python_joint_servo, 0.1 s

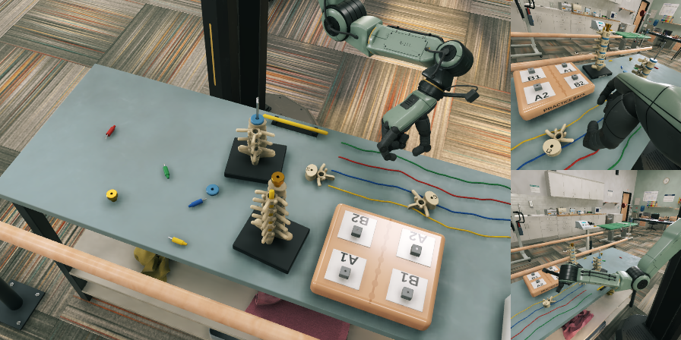R joints 9 31 79 -46 -102 111, 667 -259 117, 33 -26 -91, -57 -82 3, 26, tips 22 24 128, 22 88 131, 8 52 89, -14 48 80. Torso joints 631. Base. Camera 867 -1078 1097, -38 46 -81, 77 64 1
arm.servo_j([0.153, 0.535, 1.377, -0.811, -1.785, 1.934])
arm.gripper.move(0.026)
arm.move_thumb(0.022, 0.024, 0.128)
arm.move_index(0.022, 0.088, 0.131)
arm.move_middle(0.008, 0.052, 0.089)
arm.move_ring(-0.014, 0.048, 0.080)
torso.move(0.631)
base.move(0.000, 0.000, 0.000)

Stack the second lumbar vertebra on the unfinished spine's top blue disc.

arm.servo_j([0.150, 0.549, 1.358, -0.812, -1.785, 1.940])
arm.gripper.move(0.027)
arm.move_middle(0.008, 0.052, 0.090)
arm.move_ring(-0.014, 0.048, 0.079)
